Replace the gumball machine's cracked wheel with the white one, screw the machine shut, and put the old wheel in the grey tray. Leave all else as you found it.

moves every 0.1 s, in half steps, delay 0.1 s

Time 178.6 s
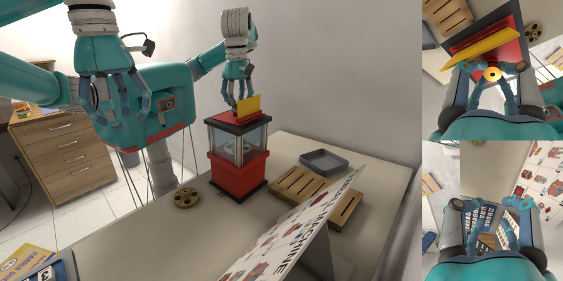C527 R457524331500600500516500401046t500471623i530500623m500530623r470500623e388492331 L516542396499600500466500406025t500520622i520500622m500481622r481500622e532496466

L500496500500390500500i480498490r524498486
L500496500500390500500i480498490r523498486
L500496500500390500500i480498490r523498487
L500496500500390500500i480498490r523498486
L500496502500390500500i480498490r523498487
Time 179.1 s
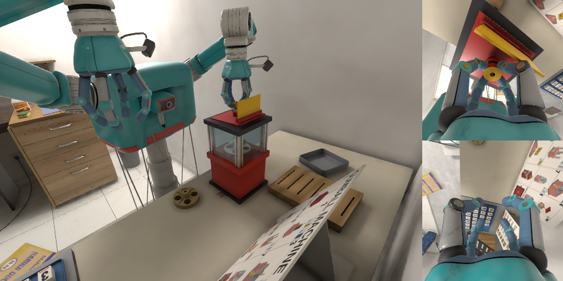C527 R457524331500600500516500401046t500471623i530500623m500530623r470500623e388492331 L516541396499600500554501416025t500520622i520500622m500481622r481500622e530493467

L500496502500390498500i480498490r523498487
L500496502500390498500i480498490r523498487e484474503
L500496502500390500500i480498490r523498487
L500496502500390500500i480498490r523498487
L500496502500390500500i480498489m501525485r523498486
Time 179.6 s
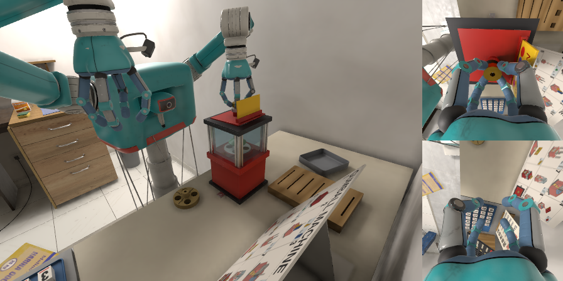C527 R457524331500600500516500401046t500471623i530500623m500530623r470500623e388492331 L516541396500600500599500512025t500520622i520500622m500481622r481500622e526486468

L500496502500390500500i480498489m501525485r523498486
L498496502500390500500i480498490r523498487
L498496502500398500500i480498490m501525485r523498487
L498496502500416500500i480498490m501525485r523498487
L498496502500430500500i480498490m501525485r523498487
